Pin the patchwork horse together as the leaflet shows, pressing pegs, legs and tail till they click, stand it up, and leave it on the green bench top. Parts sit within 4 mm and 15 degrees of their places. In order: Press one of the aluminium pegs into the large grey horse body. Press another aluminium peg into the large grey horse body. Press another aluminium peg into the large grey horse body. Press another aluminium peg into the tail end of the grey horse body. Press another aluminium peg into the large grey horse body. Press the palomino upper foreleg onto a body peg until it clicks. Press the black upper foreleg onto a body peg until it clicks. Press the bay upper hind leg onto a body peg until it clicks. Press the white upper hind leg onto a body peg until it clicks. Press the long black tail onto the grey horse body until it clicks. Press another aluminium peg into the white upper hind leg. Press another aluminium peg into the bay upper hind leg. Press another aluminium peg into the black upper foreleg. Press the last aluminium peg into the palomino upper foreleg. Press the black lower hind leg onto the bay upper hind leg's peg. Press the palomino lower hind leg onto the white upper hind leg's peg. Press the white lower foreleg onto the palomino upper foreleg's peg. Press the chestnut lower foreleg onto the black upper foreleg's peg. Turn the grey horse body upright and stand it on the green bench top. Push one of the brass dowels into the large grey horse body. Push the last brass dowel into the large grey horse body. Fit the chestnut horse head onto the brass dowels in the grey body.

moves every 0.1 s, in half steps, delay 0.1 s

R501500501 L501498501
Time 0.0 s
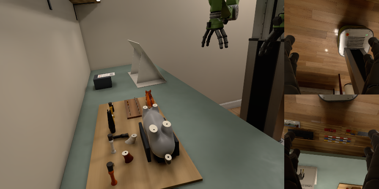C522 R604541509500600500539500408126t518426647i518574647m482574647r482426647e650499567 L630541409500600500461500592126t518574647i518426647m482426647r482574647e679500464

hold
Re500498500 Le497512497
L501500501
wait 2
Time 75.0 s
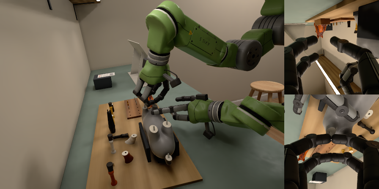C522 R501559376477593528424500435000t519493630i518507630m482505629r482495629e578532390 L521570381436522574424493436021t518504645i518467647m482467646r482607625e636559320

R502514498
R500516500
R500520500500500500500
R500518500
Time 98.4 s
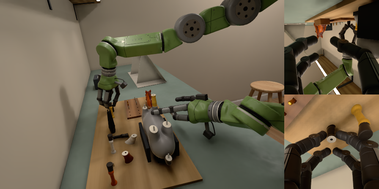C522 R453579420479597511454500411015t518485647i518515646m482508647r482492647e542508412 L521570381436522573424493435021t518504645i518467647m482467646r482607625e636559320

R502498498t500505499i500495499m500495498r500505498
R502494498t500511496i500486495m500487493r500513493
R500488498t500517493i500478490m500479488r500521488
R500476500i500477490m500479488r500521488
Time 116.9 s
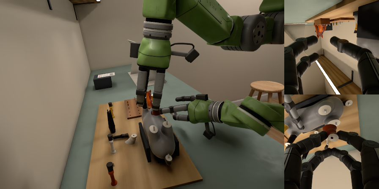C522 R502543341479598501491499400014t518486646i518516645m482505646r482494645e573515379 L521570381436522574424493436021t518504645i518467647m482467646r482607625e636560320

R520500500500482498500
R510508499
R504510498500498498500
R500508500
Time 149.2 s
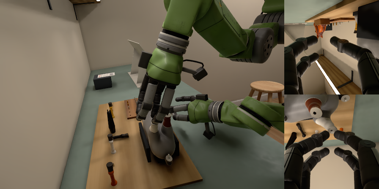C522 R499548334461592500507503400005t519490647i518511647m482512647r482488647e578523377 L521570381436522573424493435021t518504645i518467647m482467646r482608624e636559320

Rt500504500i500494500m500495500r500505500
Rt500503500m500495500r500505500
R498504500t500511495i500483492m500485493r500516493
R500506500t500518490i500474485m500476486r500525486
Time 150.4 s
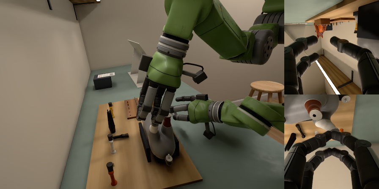C522 R499550334461592500507503400000t518496646i518505645m482505645r482495645e578525377 L521570381436522574424493436021t518504645i518467647m482467646r482608624e636559320

Rt500521488i500471483m500472483r500528483
R500518502t500517491i500476487m500477487r500523487
R498520500t500513494i500482492m500483492r500517492
R498524502t500509497i500489496m500489496r500511496
R498528502t500507498i500492498m500492497r500508497
R500530502i500492497r500509496
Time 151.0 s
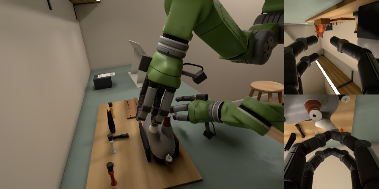C522 R499550334460592499507503400000t518495647i518505645m482505646r482495646e578525377 L521570381436522574424493436021t518504645i518467647m482467646r482608624e636559320

R500532504
Ri500492498
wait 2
R500536502
R500538504
R500540504
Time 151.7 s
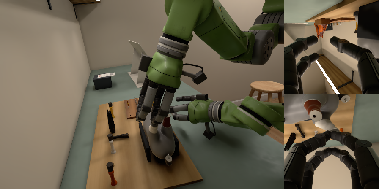C522 R499550334460592499507502400000t518494647i518505645m482506646r482494647e578525377 L521570381436522574423493436021t518504645i518467647m482467646r482608624e636559320

R500542504
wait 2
R500544504
R500546504
R500548504
R500550504
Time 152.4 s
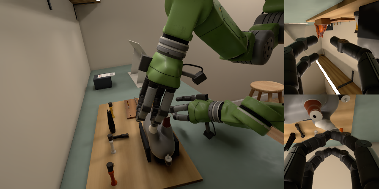C522 R499550334460591499507502400000t518494647i518505645m482506646r482494647e578525378 L521570381436522574423493436021t518504645i518467647m482467646r482608623e636559320

hold
hold
hold
R502530502i500492498m500492496r500508496
R504512500t500502498i500498500m500497498r500503498e506494500 Le506504498
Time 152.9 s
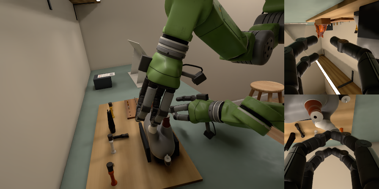C522 R499550334459591499507502400000t518494647i518505645m482506646r482494647e578525378 L521570381436522574424493436021t518504645i518467647m482467646r482608623e636559320

R502502498t500494499i500507501m500506499r500494499
R500496498t500489499i500513501m500512500r500489500
R500490498t500490500i500514502r500489501
R500488500i500515502r500492501
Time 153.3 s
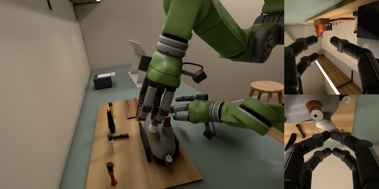C522 R499549334461592500507503400002t518489646i518506644m482510646r482490646e578523377 L521570381436522573424493435021t518504645i518467647m482467646r482608624e636559320

R500490500i500508501
R500494500i500502500
Ri500499500
hold
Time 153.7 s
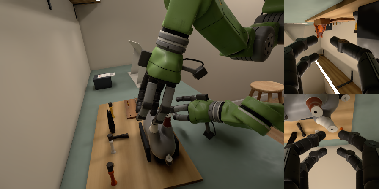C522 R499547334461592500507503400022t518482647i518520647m482518646r482482647e578522377 L521570381435522573424493435021t518504645i518467647m482467646r482608624e636559320

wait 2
R500502500t500503500i500498500m500498500r500503500
R500504500t500505500i500495500m500495500r500506500
Rt500505500
Rt500505500i500495500m500495500r500506500
Rt500505500i500495500m500495500r500506500
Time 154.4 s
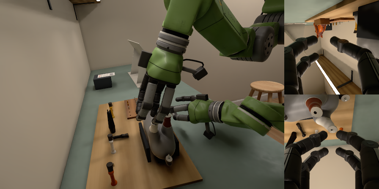C522 R499548334461592500507503400012t518487647i518515647m482514646r482487647e578523377 L521570381435522573424493435021t518504645i518467647m482467646r482608624e636559320

Rt500505500i500495500m500495500r500506500
Rt500505500i500495500m500495500r500506500
Rt500505500i500495500m500495500
R500504500i500495500m500495500
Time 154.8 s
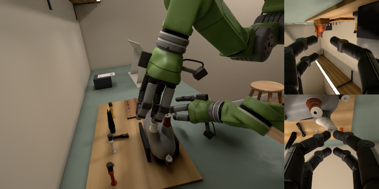C522 R499548334461592500507503400002t518492647i518510647m482509647r482493647e578523377 L521570381435522573424493435021t518504645i518467647m482467646r482608624e636559320

R500508500t500501499i500498499m500498499r500503498
R500514502t500512494i500482491m500482491r500519490
R500516502t500508496i500489495m500489495r500512494
R500518504t500504499i500495499m500494498r500507498
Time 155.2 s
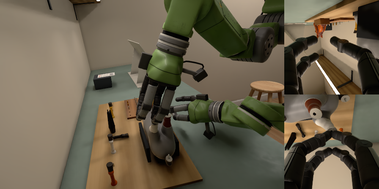C522 R499549333461592500507503400000t518495646i518507646m482507646r482495647e578523377 L521570381435522573424493435021t518504645i518467647m482467646r482608624e636559320

R500522504t500518490i500474485m500473484r500527484
Rt501532477i500456464m500456463r500545462
Rt501539467i500449448m500449447r500551445
Ri500449449
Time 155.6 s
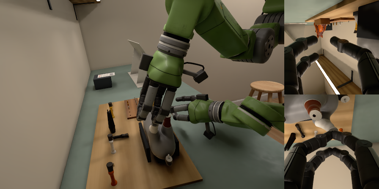C522 R500549334460592500507503400000t518497645i518506646m482506646r482496646e579524377 L521570381436522573424493435021t518504645i518467647m482467646r482608624e636559320

Rt501537469m500450449r500550447
R500518502
R500520502
R500522502
R500526502
R500530502
R500532502
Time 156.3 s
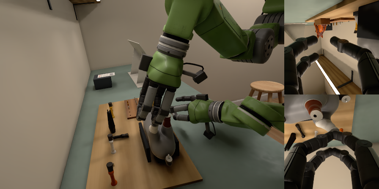C522 R499549334460592499507503400000t518499644i518507645m482505645r482497646e579524378 L521570381436522574424493436021t518504645i518467647m482467646r482608623e636559320

R500534504t501536470i500449450
hold
hold
R500538502
R500540504
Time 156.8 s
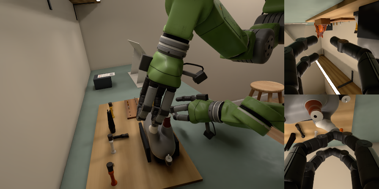C522 R499550334460592499507502400000t518499644i518507645m482505645r482497646e579524378 L521570381436522574424493436021t518504645i518467647m482467646r482608623e636559320

R500542504
R500544504
hold
hold
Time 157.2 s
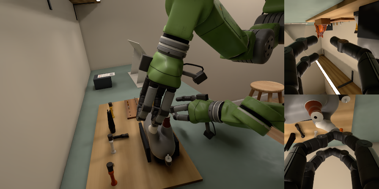C522 R499550334460592499507502400000t517499644i518507645m482505645r482497646e578524378 L521570381436522574424493436021t518504645i518467647m482467646r482609623e636559320

R500546504
R500548504
R500550506
hold
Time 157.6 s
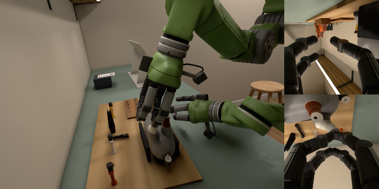C522 R499550334460592499507502400000t517499643i518507645m482505645r482497646e578525378 L521570381436522574424493436021t518504645i518467647m482467646r482609623e636559320

hold
hold
R500532502t501531475i500452456m500453456r500547454
R500514500t501514490i500470480m500471480r500528479
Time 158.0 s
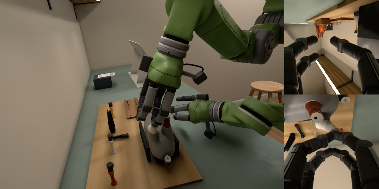C522 R499550334460592498507502400000t517499643i518507645m482505645r482497646e578525378 L521570381436522574424493436021t518504645i518467647m482467646r482609623e636559320

R498504500t501492501i500499498m500501498r500498497
R498496500t501484503i500511501m500513501r500485501
R500492500
R502488500i500512503r500489502
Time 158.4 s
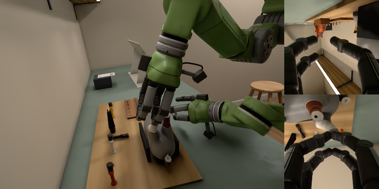C522 R499549334461592500507503400000t518491645i518506644m482508645r482493645e578524377 L521570381435522573424493435021t518504645i518467647m482467646r482608624e637559320

R502490500
R500494500
Rt500499500
hold
